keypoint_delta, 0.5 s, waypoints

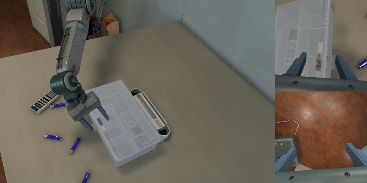R -1254 392 913, 0 100 0, -97 0 25, 110. L -50 723 465, 56 82 -15, -78 44 -45, 64. Camera 1566, 10 74 66, 99 -14 0

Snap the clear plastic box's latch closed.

R500501501 L508511504497502497504498501
